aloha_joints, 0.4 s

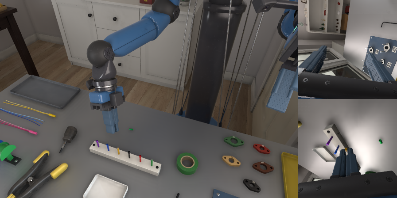R joints 25 -4 94 22 -73 -97, 475 -315 68, 42 19 -89, -86 40 -32, 5. L joints -20 8 122 0 -75 94, 584 33 358, 77 -28 -58, -56 14 -81, 94. Torso joints 800. Camera 854 -123 557, -73 -15 -67, -21 98 0
[-0.348, 0.142, 2.131, -0.001, -1.318, 1.635, 1.00, 0.444, -0.062, 1.643, 0.381, -1.277, -1.695, 0.05, 0.800]

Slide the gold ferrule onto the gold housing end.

[-0.348, 0.142, 2.131, 0.000, -1.317, 1.634, 1.00, 0.319, -0.054, 1.664, 0.205, -1.275, -1.806, 0.00, 0.800]
